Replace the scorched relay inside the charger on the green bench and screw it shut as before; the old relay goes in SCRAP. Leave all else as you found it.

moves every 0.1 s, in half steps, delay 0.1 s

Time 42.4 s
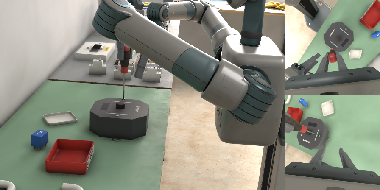C520 R499639671475591468489531595058e572585755 L487612643500600500437500422028e483558559

L500504500500346500500
L500504500500344500500e526454499
L498504500500344500500
L498504500500344500500
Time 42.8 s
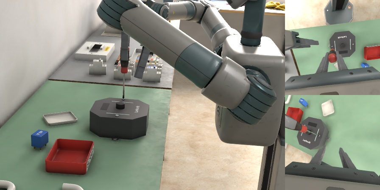C520 R499639671475591468489531595058e572585755 L487612643501600500515500401028e487551558

L498504500500344502500e534450503
L498504498500346502500
L500504498500346502500e543446506
L498504498500344502500
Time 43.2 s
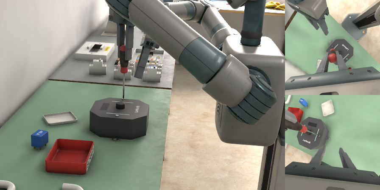C520 R499639671475591468489531595058e572585755 L487612643501600500584499445028e493543558

L498504498500344502500
L498504496498344502500e552446515
L498504496498344502500
L500504496498344502500
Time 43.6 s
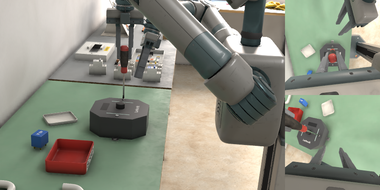C520 R499639671475591468489531595058e572585755 L487612643501600500593499535028e500534559

L499504494498344502500e563448526
L501504494498344502500
L501502494498346502500
L501502494496346502500e574458541
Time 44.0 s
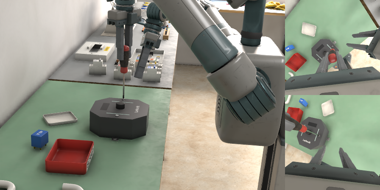C520 R499639671475591468490531595058e572585755 L486612643501600501546499589028e510526562

L502500496496344500500
L502496496498362500500
L504486496498404502500
L504480496498466502500
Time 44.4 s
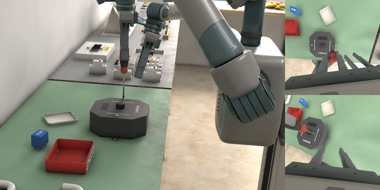C520 R499639671476591468490531595058e572585755 L486612642501600501472499596028e520521567

L502478496498542502500
L500484498500600500500
L498492498500634500500
L498498500500646500500
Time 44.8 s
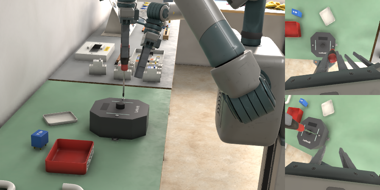C520 R499639671475591468490531595058e572585755 L487609642500600500508500600028e516523564

L500498500500650500500
L504498502502652500500
L504498502502652500500e436554482
L504500500502652500500
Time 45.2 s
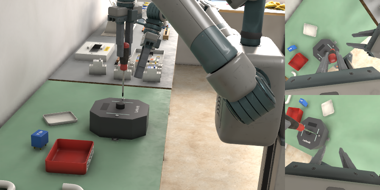C520 R499639671475591468490531595058e572585755 L486609643500600500579500561028e504530560

L502500500500652500500
L504500500500652500500e447556495
L504500500500652500500
L504500498500652500500
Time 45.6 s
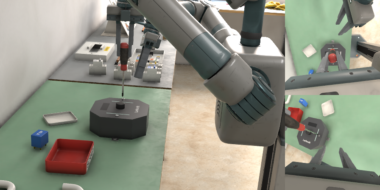C520 R499639671475591468490531595058e572585755 L487609643500600500598500482028e496539558

L504500498500652500500e458556500
L504500498500652500500
L506500497500652500500
L506498495500652500500e469552507
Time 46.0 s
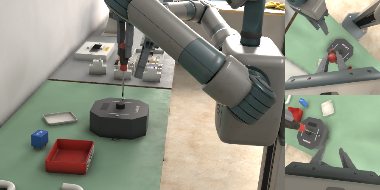C520 R499639671475591468490531595058e572586755 L487610643500600500553500415028e490547558

L504498496500652500500
L504498496500652500500
L504500496500652500500
L504500496500652500500e477546510
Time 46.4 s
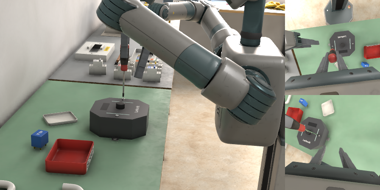C520 R499639671475591468490531595058e572586755 L487610643500600500463500407028e485555558

L502500496500652502500
L502502496500642502500
L502512496500614502500
L504516496500578500500
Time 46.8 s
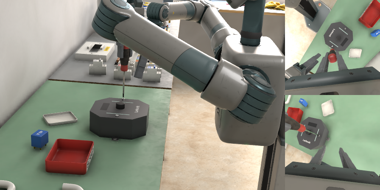C520 R499639671475591468490531595058e572585755 L487611642500600500410500456028e482562559

L504514496500544500500
hold
L502504498
hold
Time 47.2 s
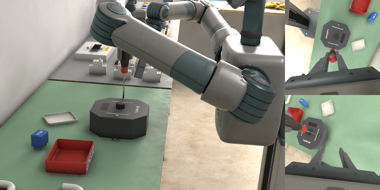C520 R499639671475591468489531595058e572585755 L487612642500600501405500469028e481564559

hold
L502504500500452500500
L502504500500406500500e512474499
L502504500500366500500
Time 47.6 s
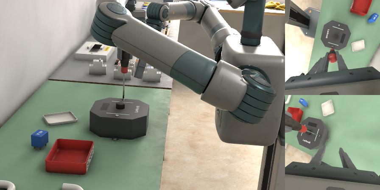C520 R499639671475591468490531595058e572585755 L487612642500600500412500452028e481563559

L502504500500352500500
L502504500500346500500
L500504500500344500500e522456498
L500504500500344500500
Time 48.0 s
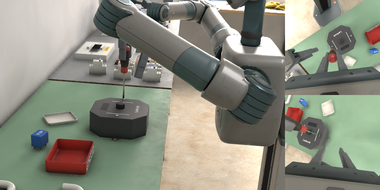C520 R499639671475591468489531595058e572585755 L487612643500600500474500404028e484556558

L500504500500344500500
L498504500500344500500e528452499
L498504500500344500500
L498504498500344500500
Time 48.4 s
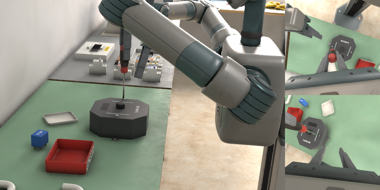C520 R499639671475591468489531595058e572585755 L487612643501600500554499416028e489549558

L498504498500344502500
L498504498500344502500e541448506
L498504498500344502500
L498504496498344502500
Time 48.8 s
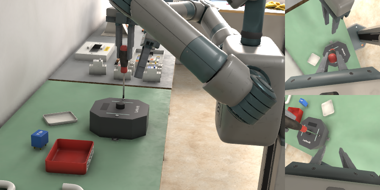C520 R499639671475591468490531595058e572585755 L487612643501600500599499484028e494541558

L498504496498344502500e552446515
L499504494498344502500
L499504494498344502500
L501504494498344502500e563448526
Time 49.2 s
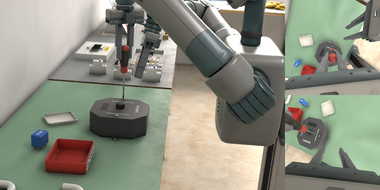C520 R499639671475591468490531595058e572585755 L487612643501600500571499570028e502532560

L499504494498344502500
L501504494498344502500
L501504494498346500500e572458539
L503504494498346500500
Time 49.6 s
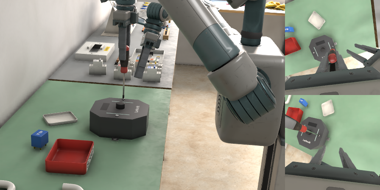C520 R499639671475591468489531595058e572585755 L487612643501600501496499600028e513524563

L503504494498346500500
L504502496498348500500e567474544
L504500496498354500500e546486534
L504480496498390500500e515496511
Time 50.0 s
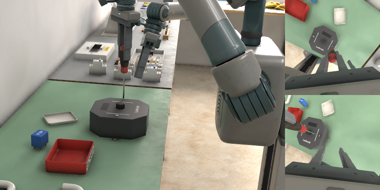C520 R499639671475591468489531595058e572585755 L487612642500600501431500573028e523519569

L502458496498434500500e487504487
L502452496e478506480
L502464496500490500500
hold
